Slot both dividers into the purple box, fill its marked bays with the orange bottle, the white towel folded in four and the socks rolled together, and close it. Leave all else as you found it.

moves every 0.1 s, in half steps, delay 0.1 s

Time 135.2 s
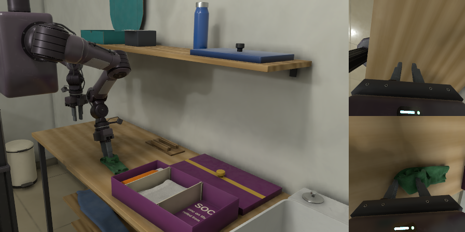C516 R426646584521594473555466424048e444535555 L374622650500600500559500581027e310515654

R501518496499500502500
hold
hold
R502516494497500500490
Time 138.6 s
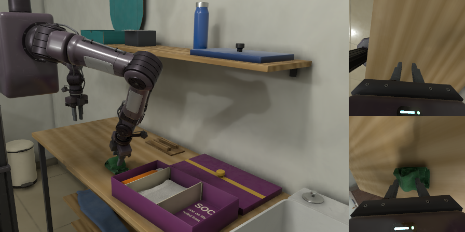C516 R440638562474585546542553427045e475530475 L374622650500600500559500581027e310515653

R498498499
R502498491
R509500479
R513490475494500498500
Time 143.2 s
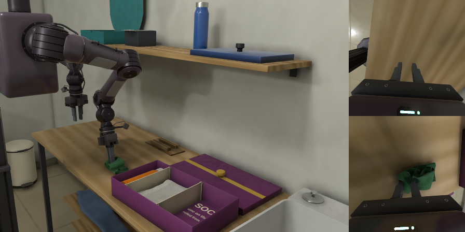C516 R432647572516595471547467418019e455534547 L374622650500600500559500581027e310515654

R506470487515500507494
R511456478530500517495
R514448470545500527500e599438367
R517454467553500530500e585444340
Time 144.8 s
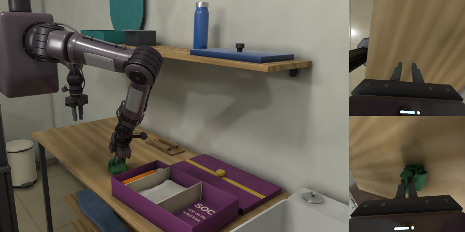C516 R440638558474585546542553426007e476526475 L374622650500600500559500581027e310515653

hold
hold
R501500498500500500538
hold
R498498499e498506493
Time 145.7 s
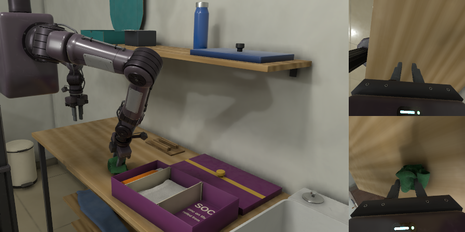C516 R440638558474585546542553426044e476527474 L374622650500600500559500581027e310515653

hold
hold
hold
R501498493e495506488
R507500482e489510473
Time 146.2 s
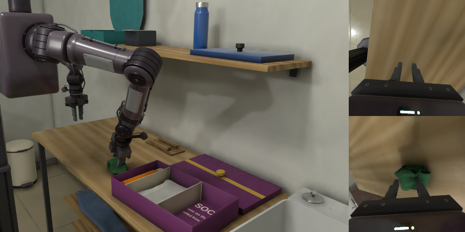C516 R440638558474585546542553426045e476527474 L374622650500600500559500581027e310515653

R513494475497500497500e489504470
R513476475488500493500e497486485
R507464482475500487500
R498464499463500479500
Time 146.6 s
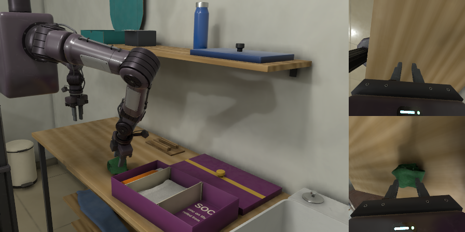C516 R443635553477589540543546423045e474527468 L374622650500600500559500581027e310515653

R493470512456498474500
R492478516456498474500
R493486515464500478500
R494490511473502483500
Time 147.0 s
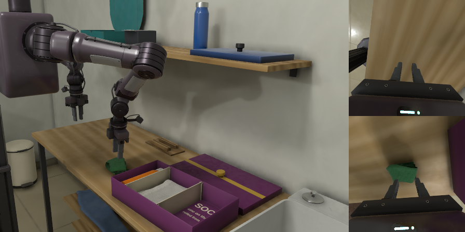C516 R441629556493599511550513414045e479524488 L374622651500600500559500581027e310515653

R495492503483500489500
R497496497491500495500
hold
hold
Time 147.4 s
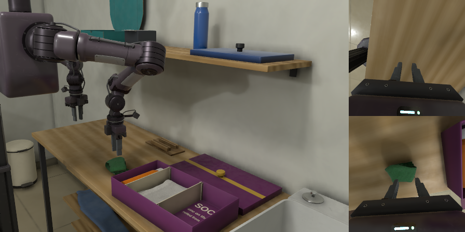C516 R441628557500600500549500413045e479524504 L374622650500600500559500581027e310515653

hold
hold
R496502505502500501540
R495506509502498501540
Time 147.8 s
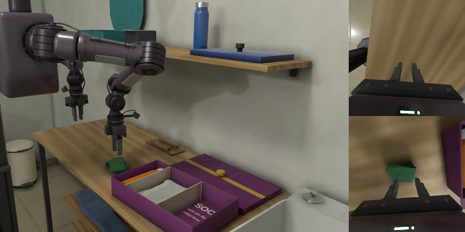C516 R441628557500600500549500413045e479524504 L374622650500600500559500581027e310515653

R495508512500498500540
R495508512500500500540e497500523
R494512513501500498540
R496520515501500498534
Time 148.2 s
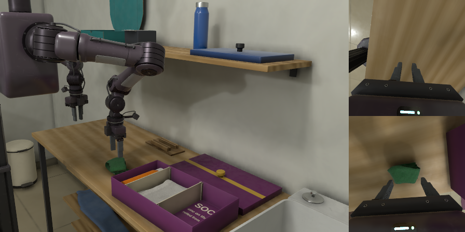C516 R440630560500600500550500413083e478524508 L374622650500600500559500581027e310515653

R496536507
R499552502
R498556499
R500554497
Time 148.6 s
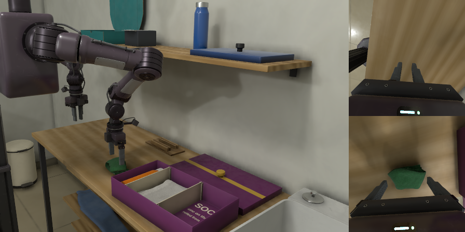C516 R439639562500600500550500413110e477529511 L374622650500600500559500581027e310515653

R500544497
R500530497
R498514499
hold
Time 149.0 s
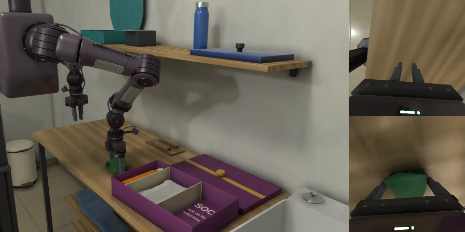C516 R439648562500600500550500413110e475535513 L374622650500600500559500581027e310515653

R500498497
hold
hold
hold
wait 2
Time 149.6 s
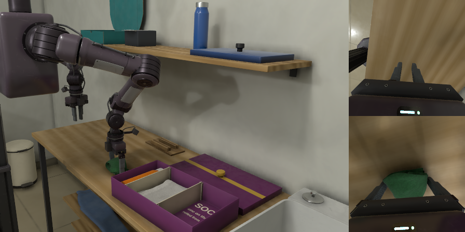C516 R439648562500600500550500413110e475535513 L374622650500600500559500581027e310515653

R501498498
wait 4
R500500497500500500460
R500500497500500500460
R498498496500500500460
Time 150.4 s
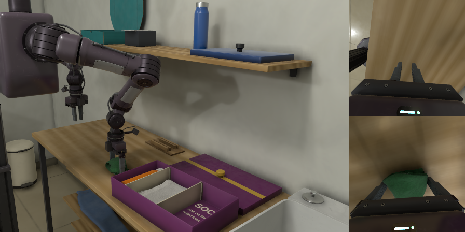C516 R439648562500600500550500413110e475535513 L374622650500600500559500581027e310515653

R500498497500500500460
R500500497500500500490
R500500497500500500490
R500500497502500501490
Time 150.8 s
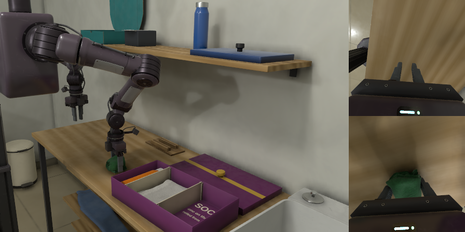C516 R439648562500600500550500413067e475535513 L374622650500600500559500581027e310515653

R500498497502500501490
R500498497500500500490
R498500499500500500490
R498500499500500500490
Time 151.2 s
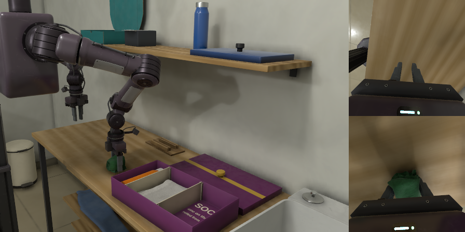C516 R439648562500600500550500413057e475535512 L374622650500600500559500581027e310515653

R500500497500500500490
R501498498500500500490
R500500497500500500490
R500500497501500498490
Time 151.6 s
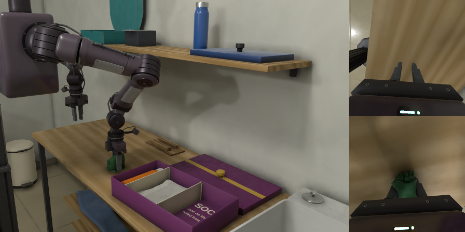C516 R439648562500600500550500413038e475535513 L374622650500600500559500581027e310515653

R500500497501500498490
R500500497500500500490
hold
hold
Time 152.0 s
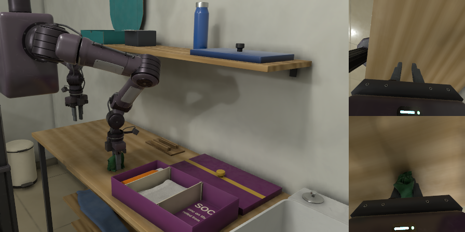C516 R439648562500600500550500413024e475535513 L374622650500600500559500581027e310515653

hold
R500490497500500500495
R500472497
R500446497
R500420497e513454490
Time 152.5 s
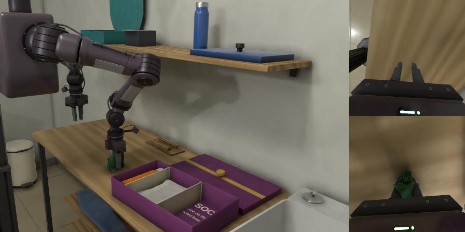C516 R439645562500600500550500413023e475533512 L374622650500600500559500581027e310515653

R506404489e517440480
R518394478
R536408457500496500500
R555434434500494500500
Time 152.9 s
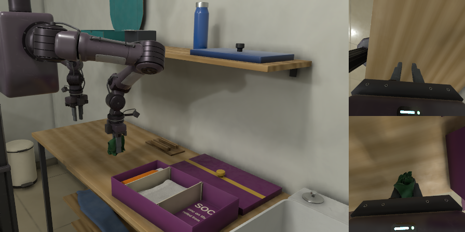C516 R441625560500600500550500413023e479521506 L374622650500600500559500581027e310514653

R569458417499494502500
R575478409499494502500
R576488407500494500500
R575492409498492499500e470488392
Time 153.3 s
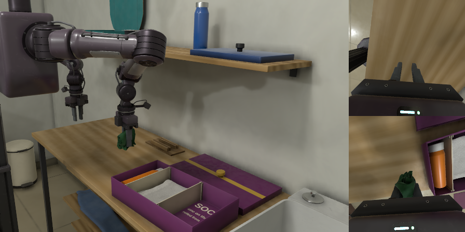C516 R455615544499600500554501416023e479514481 L374622650500600500559500581027e310514653

R575492409498492499500e461490400 Le504504501
R577492410498494499500e454498408
R575492409500494500500e452506417
R577492410500492500500e452504429
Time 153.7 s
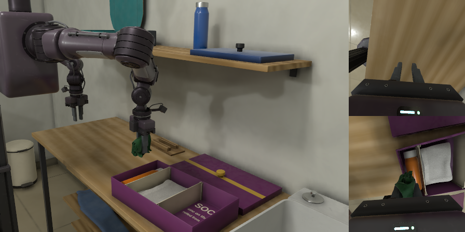C516 R472613524500600500558500419023e470512457 L374622650500600500559500581027e310515653

R575496409498492499500
R575498409498492499500
R577498410498492499500
R577498410500492500500
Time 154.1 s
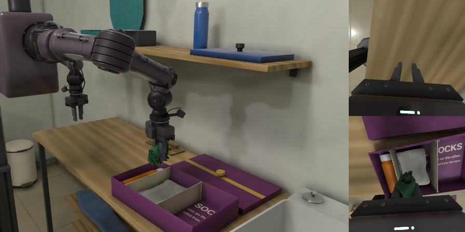C516 R489612504499600500562501422023e459514443 L374622650500600500559500581027e310515653

R574498410500492500500
R575498409500492497500
R571500414500494497500
R565498424498494499500
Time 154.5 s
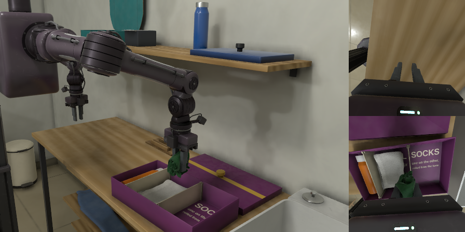C516 R506612484499600501567501425022e455515439 L374622650500600500559500581027e310515653

R552498440498494499500
R537498455498496499500
R522498474
hold
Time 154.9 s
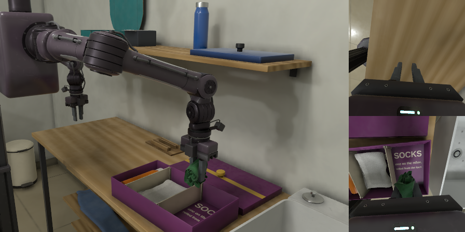C516 R518612470500600500569501428022e457515441 L374622650500600500559500581027e310515653

R498496499
hold
hold
R497498500500498500500
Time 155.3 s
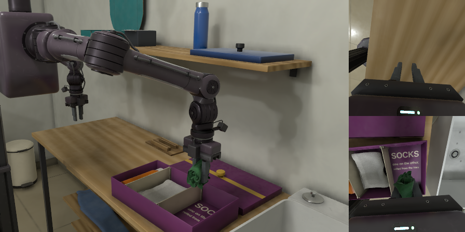C516 R519612469500600500569500428022e457514441 L374622650500600500559500581027e310515653

R497502500
R493516499
R490534500
R490560500
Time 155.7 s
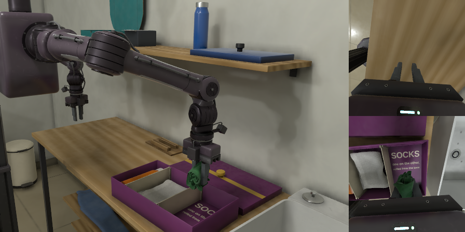C516 R519615469500600500570500428022e457515441 L374622650500600500559500581027e310515653

R494580501
R497592500501500498500
R497592500
R497574500
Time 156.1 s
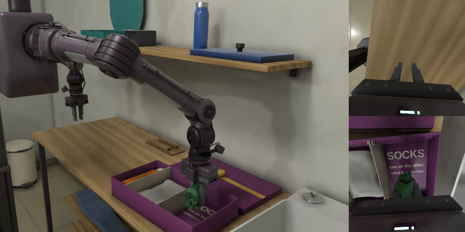C516 R518633469499600500570500428022e462517447 L374622650500600500559500581027e310515653

R497554500
R497538500
R497526500500500500500
R497512500
